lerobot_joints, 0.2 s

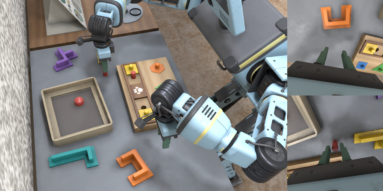R joints 135 33 -92 87 -83 93 -121, 582 -174 53, 1 0 -100, -8 -100 0, 31. L joints 135 54 -79 106 101 -106 50, 497 279 117, 1 -1 -100, -8 -100 1, 44. Torso joints 275. Base. Camera 757 838 1022, -21 -63 -75, -95 32 0
{"right_j1.pos": 134.5, "right_j2.pos": 32.6, "right_j3.pos": -92.0, "right_j4.pos": 87.0, "right_j5.pos": -82.6, "right_j6.pos": 93.3, "right_j7.pos": -120.9, "right_grip.pos": 28, "left_j1.pos": 135.1, "left_j2.pos": 53.6, "left_j3.pos": -79.4, "left_j4.pos": 106.2, "left_j5.pos": 101.1, "left_j6.pos": -105.6, "left_j7.pos": 49.8, "left_grip.pos": 40, "t1.pos": 275.3, "forward.pos": 0.0, "left.pos": 0.0, "turn_left.pos": 0.0}

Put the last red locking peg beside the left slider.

{"right_j1.pos": 134.1, "right_j2.pos": 32.7, "right_j3.pos": -92.1, "right_j4.pos": 87.2, "right_j5.pos": -82.9, "right_j6.pos": 92.9, "right_j7.pos": -120.9, "right_grip.pos": 28, "left_j1.pos": 135.1, "left_j2.pos": 53.6, "left_j3.pos": -79.4, "left_j4.pos": 106.2, "left_j5.pos": 101.1, "left_j6.pos": -105.6, "left_j7.pos": 49.8, "left_grip.pos": 40, "t1.pos": 275.3, "forward.pos": 0.0, "left.pos": 0.0, "turn_left.pos": 0.0}
